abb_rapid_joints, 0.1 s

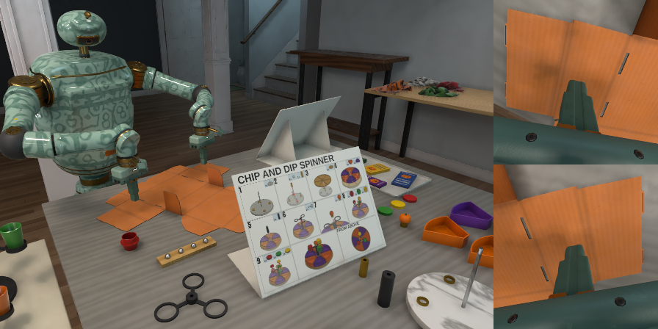R joints 79 40 -82 99 106 -104 91, 506 -185 63, 1 1 -100, 0 -100 -1, 0. L joints 76 40 -77 99 105 -108 93, 505 189 62, 2 0 -100, 1 -100 0, 0. Torso joints 274. Base. Camera 1381 -860 617, -49 78 -39, 85 53 -1
T_ROB_R: MoveAbsJ [79.3,39.6,-81.7,98.9,105.7,-104.3,91.1], vmax, fine, tool0;
T_ROB_R: g_MoveTo 0.0;
T_ROB_L: MoveAbsJ [75.8,39.7,-77.3,99.4,104.8,-107.9,92.7], vmax, fine, tool0;
T_ROB_L: g_MoveTo 0.0;
Set_torso [274.2];
Set_base [0.0,0.0,0.0];

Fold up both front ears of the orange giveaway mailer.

T_ROB_R: MoveAbsJ [77.0,47.8,-83.7,113.4,103.8,-103.2,97.4], vmax, fine, tool0;
T_ROB_L: MoveAbsJ [73.2,47.9,-79.3,114.0,103.4,-106.8,99.2], vmax, fine, tool0;
